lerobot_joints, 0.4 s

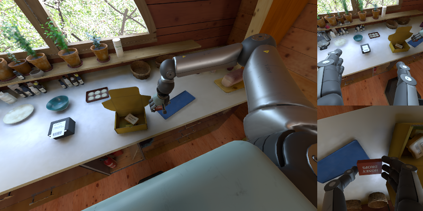R joints 100 43 -111 117 -68 -13 79, 519 -185 113, 26 4 -96, 11 99 7, 56, tips 0 -38 145, 23 35 147, 0 36 147, -23 35 147. L joints 112 146 -52 137 -76 44 171, 241 471 428, 82 -24 -52, -33 -94 -9, 126, tips 0 76 145, 23 -74 147, 0 -74 147, -23 -74 147. Torso joints 715. Base. Head -21 51. Camera 122 -27 658, 58 -23 -78, -36 -93 0
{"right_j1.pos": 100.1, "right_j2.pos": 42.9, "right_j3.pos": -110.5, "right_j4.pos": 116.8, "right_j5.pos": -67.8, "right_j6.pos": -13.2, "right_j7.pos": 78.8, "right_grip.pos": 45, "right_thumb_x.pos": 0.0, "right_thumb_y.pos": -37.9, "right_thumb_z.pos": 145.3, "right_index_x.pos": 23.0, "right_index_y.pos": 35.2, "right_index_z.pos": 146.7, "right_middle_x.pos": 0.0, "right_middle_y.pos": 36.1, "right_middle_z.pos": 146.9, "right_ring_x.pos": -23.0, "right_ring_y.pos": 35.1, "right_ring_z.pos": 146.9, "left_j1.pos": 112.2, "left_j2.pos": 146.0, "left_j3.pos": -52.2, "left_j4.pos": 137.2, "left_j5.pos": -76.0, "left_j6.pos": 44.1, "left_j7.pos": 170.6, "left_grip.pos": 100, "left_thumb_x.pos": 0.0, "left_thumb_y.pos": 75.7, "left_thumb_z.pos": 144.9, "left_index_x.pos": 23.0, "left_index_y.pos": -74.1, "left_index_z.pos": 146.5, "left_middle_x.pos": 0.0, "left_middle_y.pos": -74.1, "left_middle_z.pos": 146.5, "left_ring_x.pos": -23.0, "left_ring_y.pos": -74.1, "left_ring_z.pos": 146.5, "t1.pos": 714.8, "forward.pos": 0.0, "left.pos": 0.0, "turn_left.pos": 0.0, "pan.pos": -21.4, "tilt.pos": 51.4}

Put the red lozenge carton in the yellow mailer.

{"right_j1.pos": 99.3, "right_j2.pos": 28.0, "right_j3.pos": -108.0, "right_j4.pos": 109.7, "right_j5.pos": -69.0, "right_j6.pos": -8.3, "right_j7.pos": 79.9, "right_grip.pos": 33, "right_thumb_x.pos": 0.0, "right_thumb_y.pos": -33.7, "right_thumb_z.pos": 144.9, "right_index_x.pos": 23.0, "right_index_y.pos": 33.9, "right_index_z.pos": 146.5, "right_middle_x.pos": 0.0, "right_middle_y.pos": 33.3, "right_middle_z.pos": 146.7, "right_ring_x.pos": -23.0, "right_ring_y.pos": 32.6, "right_ring_z.pos": 146.7, "left_j1.pos": 112.2, "left_j2.pos": 146.1, "left_j3.pos": -52.3, "left_j4.pos": 137.2, "left_j5.pos": -76.0, "left_j6.pos": 44.2, "left_j7.pos": 170.5, "left_grip.pos": 100, "left_thumb_x.pos": 0.0, "left_thumb_y.pos": 75.8, "left_thumb_z.pos": 144.9, "left_index_x.pos": 23.0, "left_index_y.pos": -74.1, "left_index_z.pos": 146.5, "left_middle_x.pos": 0.0, "left_middle_y.pos": -74.1, "left_middle_z.pos": 146.5, "left_ring_x.pos": -23.0, "left_ring_y.pos": -74.1, "left_ring_z.pos": 146.5, "t1.pos": 714.8, "forward.pos": -0.1, "left.pos": 0.2, "turn_left.pos": 0.0, "pan.pos": -21.4, "tilt.pos": 51.4}
